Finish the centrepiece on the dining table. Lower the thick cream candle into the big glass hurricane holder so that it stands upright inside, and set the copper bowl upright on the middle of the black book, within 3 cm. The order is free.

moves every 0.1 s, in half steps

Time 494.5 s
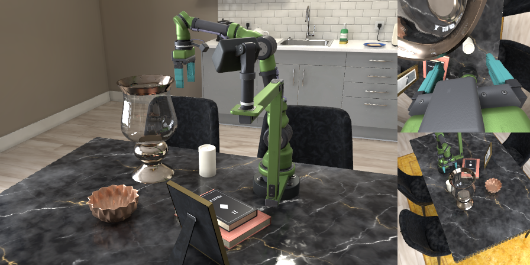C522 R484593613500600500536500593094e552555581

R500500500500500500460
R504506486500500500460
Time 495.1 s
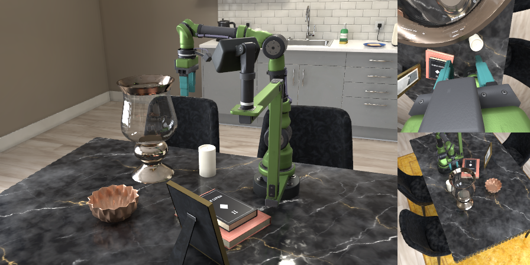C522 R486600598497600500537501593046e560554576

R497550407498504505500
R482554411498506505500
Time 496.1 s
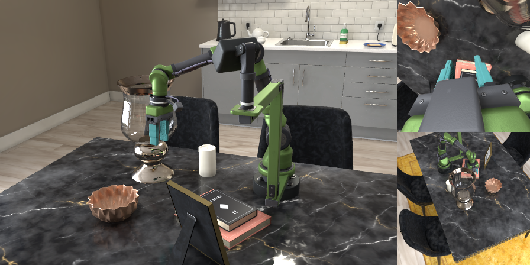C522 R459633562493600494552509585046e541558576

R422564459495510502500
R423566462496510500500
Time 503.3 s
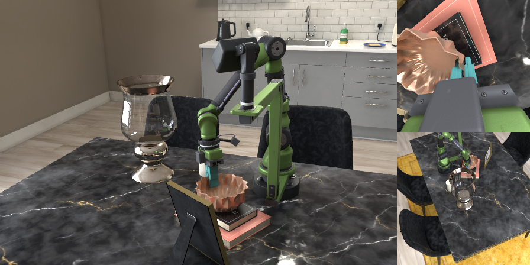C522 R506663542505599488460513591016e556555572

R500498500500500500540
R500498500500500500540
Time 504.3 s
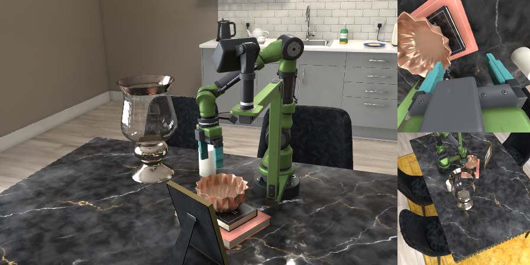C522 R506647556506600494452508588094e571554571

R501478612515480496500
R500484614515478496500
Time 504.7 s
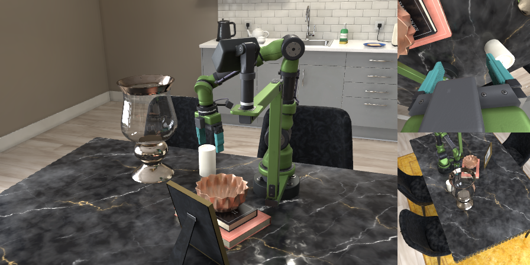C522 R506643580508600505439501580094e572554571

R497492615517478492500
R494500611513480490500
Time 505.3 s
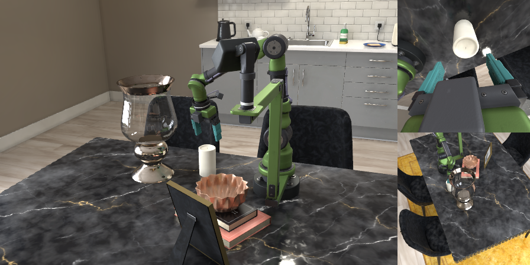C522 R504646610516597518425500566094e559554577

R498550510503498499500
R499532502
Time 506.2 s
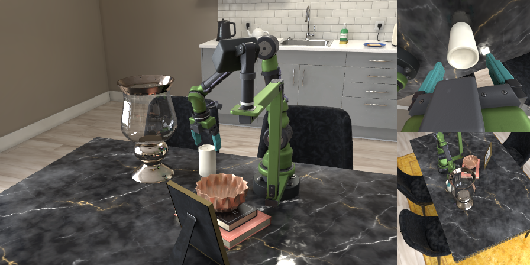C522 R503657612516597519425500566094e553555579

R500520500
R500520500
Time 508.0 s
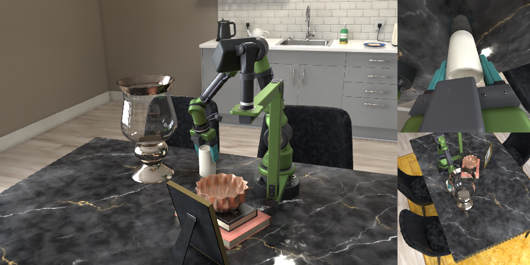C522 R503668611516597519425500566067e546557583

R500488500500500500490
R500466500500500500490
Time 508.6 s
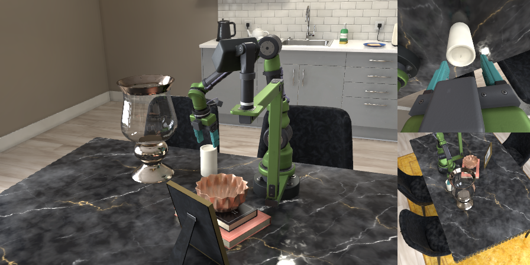C522 R504650611515597519425499566070e558554577

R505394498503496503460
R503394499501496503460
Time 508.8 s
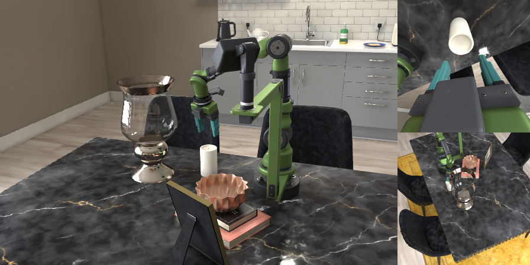C522 R504642611513597520424497565065e565554574

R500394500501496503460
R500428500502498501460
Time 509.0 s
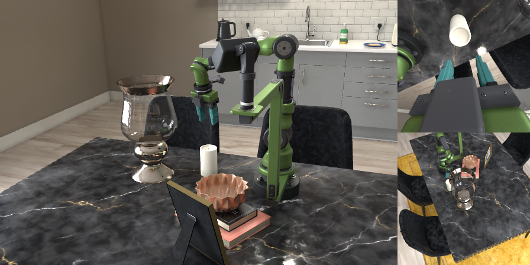C522 R504627611511597521423495563043e569554572

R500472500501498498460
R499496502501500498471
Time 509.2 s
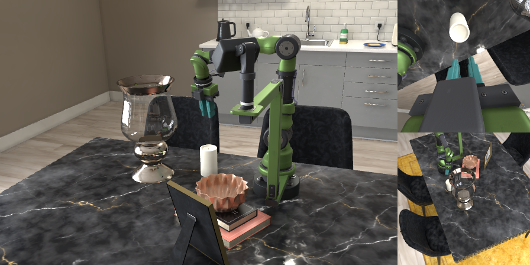C522 R504623611511597521422495563014e570554572

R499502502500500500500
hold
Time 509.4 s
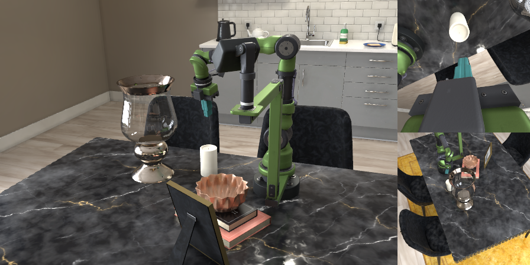C522 R504623611511597521422495563000e570554572

hold
R500518500500496500540
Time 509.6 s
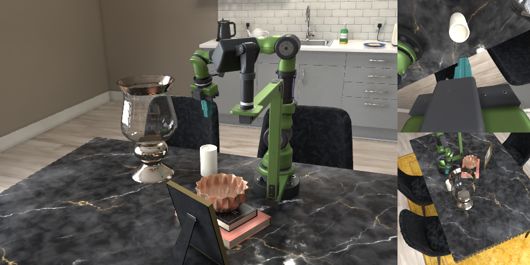C522 R504624611511597521422495563000e570554572

R500536500499492497540
R500542500499490497540
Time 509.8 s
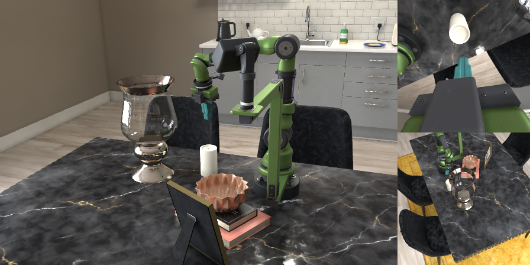C522 R504627611511597521420496560002e569554572

R500544500499488497540
R502546501501488498540
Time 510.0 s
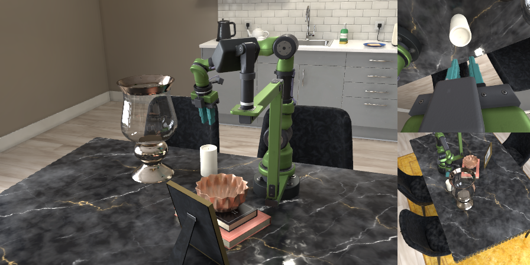C522 R504632611511597521418497557031e568554573

R501544503501490498540
R499544502499490497540
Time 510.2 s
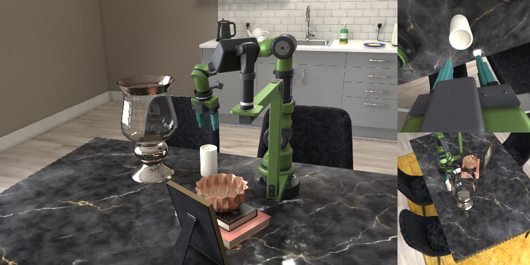C522 R505637611511597522416497554059e567554574

R500544500499490497535
R500544500498490499500
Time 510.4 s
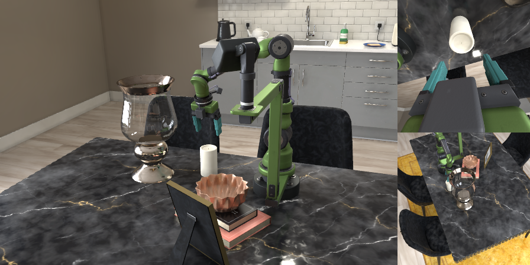C522 R505642611512597522414499550088e564554574

R500546500498490499500
R502546501501492498500
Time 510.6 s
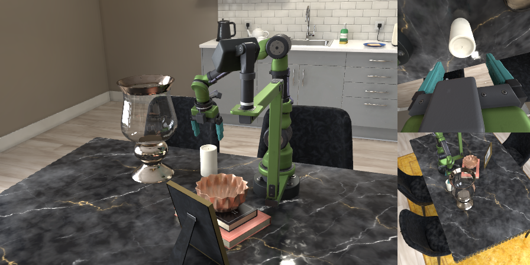C522 R504647611511597522412499547094e562554575

R502544501501494498500
R500536500500496500500
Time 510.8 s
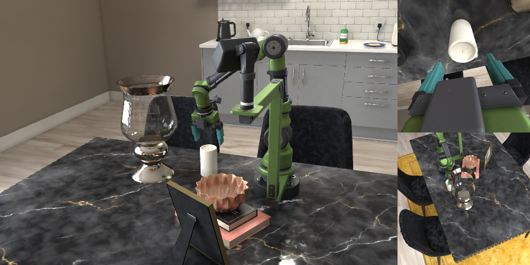C522 R505652611511597523411500545094e560554576

R500530500
R500526500
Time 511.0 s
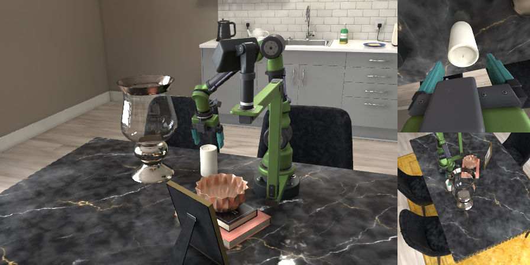C522 R505655611511597523410500544094e558554577

R500522500
R500520500
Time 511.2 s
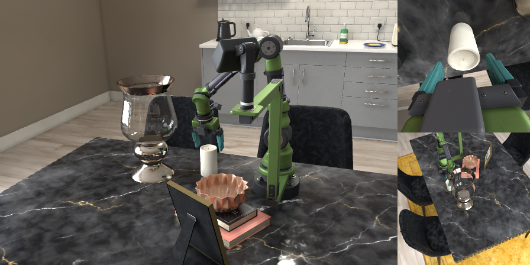C522 R505658611511597523410500544094e556555578

R500520500
R500520500
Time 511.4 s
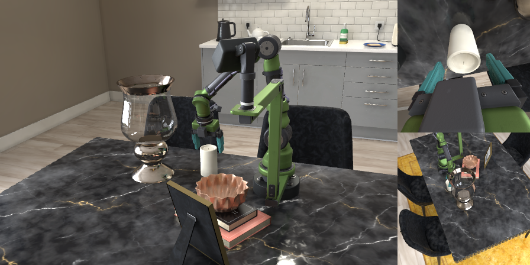C522 R505660611511597523410500544094e555555579

R500520500
R500524500
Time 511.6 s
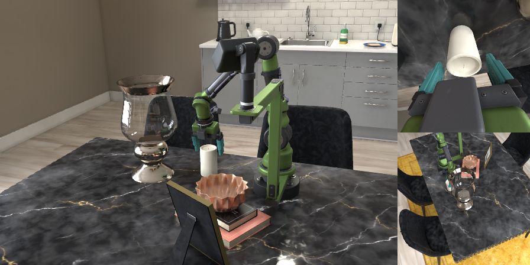C522 R505662611511597523410500544094e553555579

R500528500
R500526500
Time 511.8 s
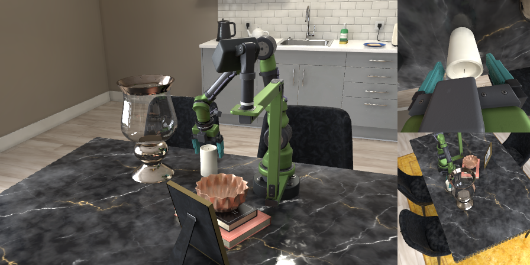C522 R505665611511597522410500544094e551555580

R500522500
R500514500
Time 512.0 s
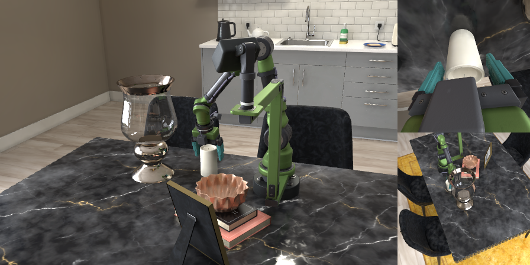C522 R505668611511597523410500544094e549556581

hold
hold
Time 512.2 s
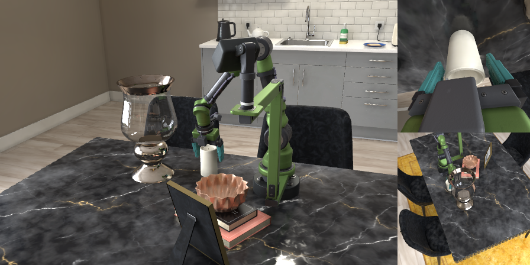C522 R505668611511597523410500544094e549556581

hold
R500498500500500500460
R500500500500500500460
R500500500500500500460
R500500500
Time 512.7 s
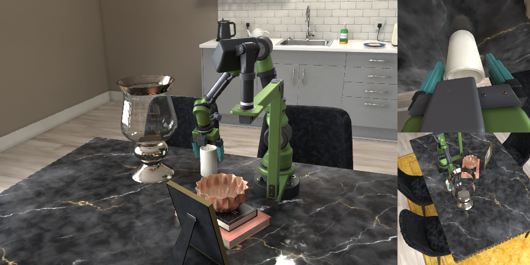C522 R505668611511597523410500544094e549556581

hold
R500500500500500500460
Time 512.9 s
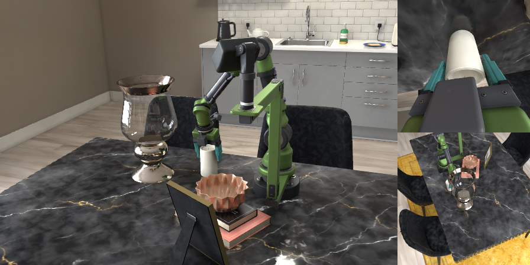C522 R505668611511597523410500544070e549556581

R500500500500500500460
R500500500500500500490
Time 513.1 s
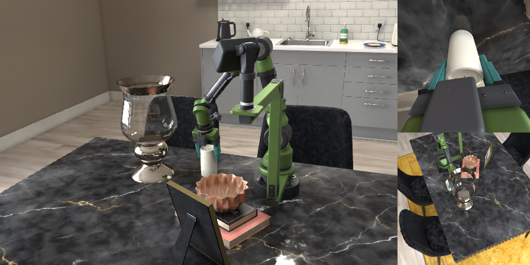C522 R505668611511597523410500544066e549556581

R500488500500500500490
R500466500500500500490
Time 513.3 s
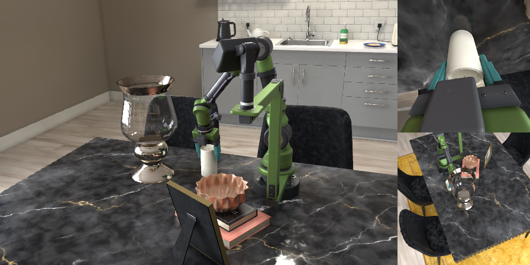C522 R505668611511597522410500544066e549556581

R497436501500500500490
R497412501
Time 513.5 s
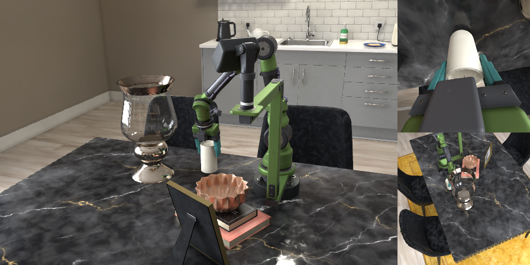C522 R505661611511597522410500544067e554555579

R498396499
R496390498501498503500
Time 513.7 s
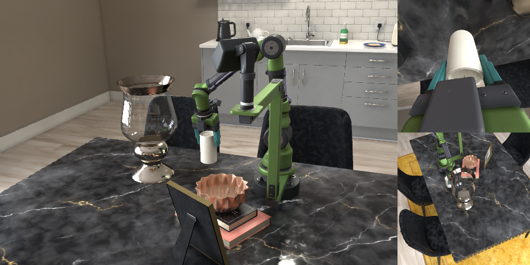C522 R505650611511597522410500544067e561554576

R496390500
R493390501502498501500
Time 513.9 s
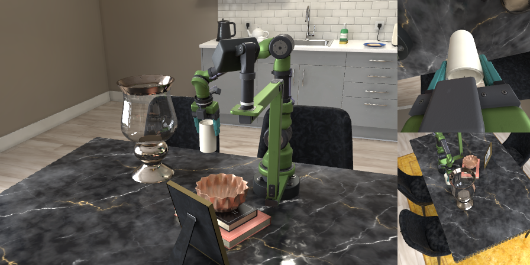C522 R504639611510597523410499544067e566554574

R493390501502498501500
R491390500501498503500
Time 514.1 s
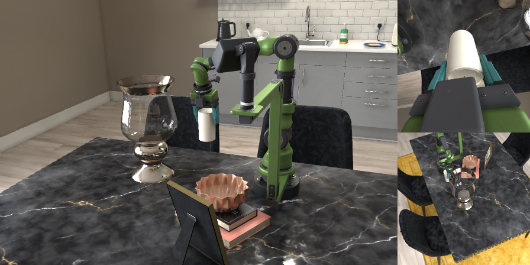C522 R503627611510597523410499543067e569554572

R491392500503498503500
R491392500503498503500
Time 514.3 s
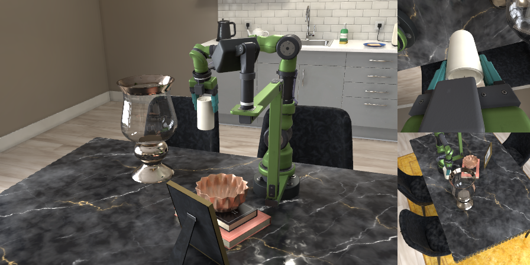C522 R503615611508597524409497542067e571554572

R488392501503498503500
R487392501503498503500
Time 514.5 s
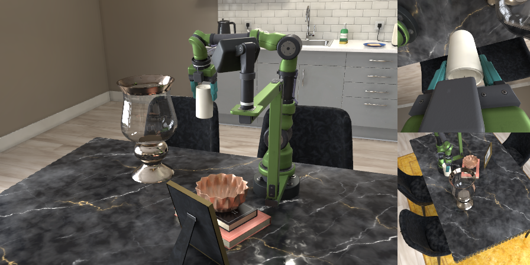C522 R501603611507597525409496541067e571554572

R484394502502498505500
R482394501504500506500
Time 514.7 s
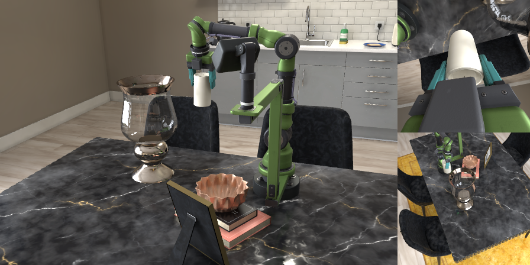C522 R500592611505597525409494541067e569554573

R475394502503500508500
R469396501505498509500
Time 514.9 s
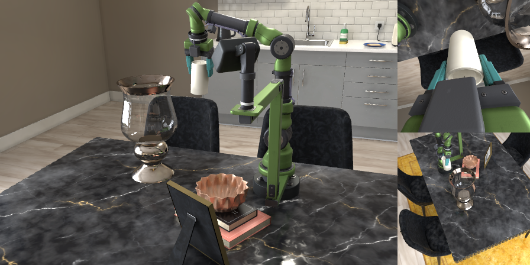C522 R497580612503596527409491541067e565554574

R457404503506498511500
R442416503507500514500
